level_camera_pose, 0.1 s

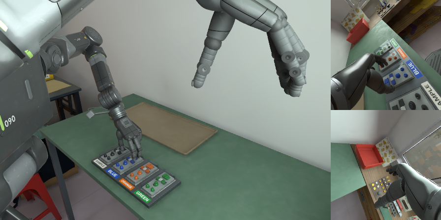R 100 126 333, -1 100 -1, 99 0 -14, 96, tips 15 -12 123, 21 106 124, 4 106 125, -13 107 122, -28 104 102. L -160 590 825, 1 100 -1, -70 2 71, 68, tips 15 -5 124, 23 -88 125, 6 -88 125, -10 -41 65, -22 -40 59. Base. Camera 661, -1 45 89, 100 3 0
R525531333499600499599500486096t500500500i500500500m500500500r500500500l500500500 L460648456501600499430502571068t500500500i500500500m500500500r500500500l500500500 B500500500

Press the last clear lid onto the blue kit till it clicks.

R525531333499600499599501486096 L469639455501600499430501571067i500499500r500501500l501501501
